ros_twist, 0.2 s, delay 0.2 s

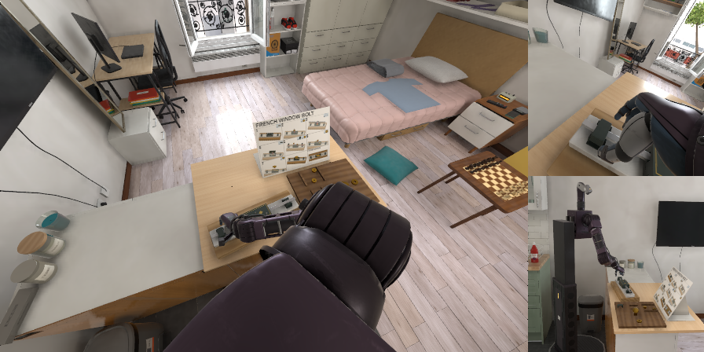R 370 -116 114, 13 35 -93, 93 -36 0, 32, tips 13 8 104, 12 69 105, 5 36 62, -8 34 54, -18 33 49. Base. Head -48 55. Camera 99 -55 810, 38 -43 -82, -74 -67 0

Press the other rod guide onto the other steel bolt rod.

twist: {linear: {x: -0.199, y: -0.183, z: 0.027}, angular: {x: 0.00, y: -0.01, z: 0.09}}
gripper: {position: 0.034}
thumb: {thumb_x: 0.000, thumb_y: 0.000, thumb_z: 0.000}
index: {index_x: 0.000, index_y: 0.000, index_z: 0.000}
middle: {middle_x: 0.000, middle_y: 0.000, middle_z: 0.000}
ring: {ring_x: 0.000, ring_y: 0.000, ring_z: 0.000}
little: {little_x: 0.000, little_y: 0.000, little_z: 0.000}
cmd_vel: {linear: {x: 0.000, y: 0.000}, angular: {z: 0.00}}
head: {pan: 0.00, tilt: 0.00}
